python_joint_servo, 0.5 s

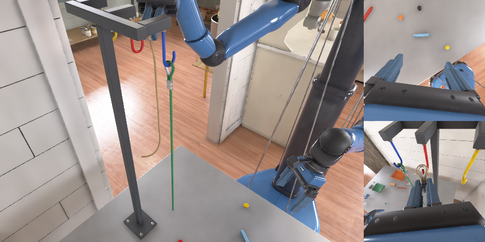R joints 22 59 97 45 -103 161, 705 -306 669, 76 44 -48, 50 -87 0, 14. L joints -14 5 112 4 -94 151, 516 86 203, 36 -17 -92, -68 -72 -13, 94. Torso joints 772. Camera 1084 134 882, -58 -51 -64, -67 74 1
right.servo_j([0.390, 1.034, 1.692, 0.789, -1.799, 2.806])
right.gripper.move(0.014)
left.servo_j([-0.251, 0.086, 1.953, 0.076, -1.641, 2.628])
left.gripper.move(0.094)
torso.move(0.772)

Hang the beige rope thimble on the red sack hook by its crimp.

right.servo_j([0.374, 1.026, 1.667, 0.771, -1.770, 2.787])
right.gripper.move(0.000)
left.servo_j([-0.252, 0.086, 1.954, 0.075, -1.641, 2.628])
